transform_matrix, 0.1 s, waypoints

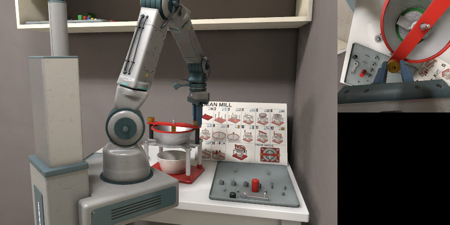R 437 102 236, 0 0 -100, 34 94 0, 28. Base. Camera -401 -861 495, 58 80 -17, 81 -59 0
matrix: -0.941 0.340 0.003 0.437 0.340 0.941 0.000 0.102 -0.002 0.001 -1.000 0.236; gripper: 0.028
base: 0.000 0.000 0.000

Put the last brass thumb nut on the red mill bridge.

matrix: -0.662 0.750 0.002 0.437 0.750 0.662 -0.001 0.102 -0.002 0.001 -1.000 0.236; gripper: 0.018
base: 0.001 0.000 0.000
